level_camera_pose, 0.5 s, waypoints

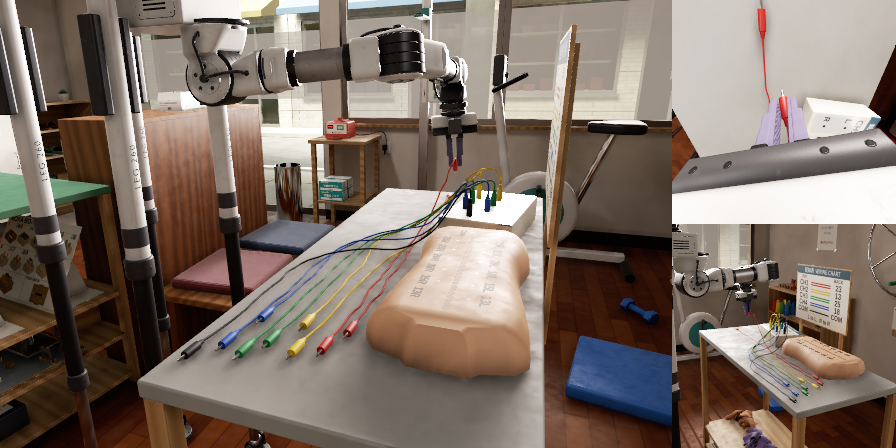R 307 227 1264, 7 100 -3, 99 -8 -15, 11. Base. Camera 1130, -1 30 96, 100 3 0
R577557566507600497599492485011 B500500500

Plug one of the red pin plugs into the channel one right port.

R588558548503579439600499503000
